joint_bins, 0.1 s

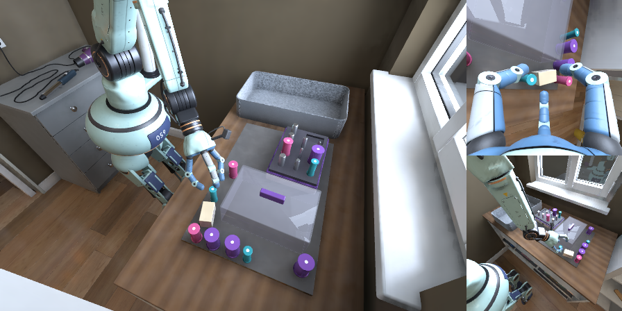R joints 20 21 139 23 -33 57, 412 -221 114, 54 -45 -71, -29 -89 35, 58, tips 0 -37 147, 32 19 147, -32 18 146. Torso joints 268. Base. Camera 613 -547 638, -26 62 -74, 93 37 -1

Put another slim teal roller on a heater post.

128 129 128 127 127 129 104 128 128 128 128 128 128 128 128 128 128 128 128 128
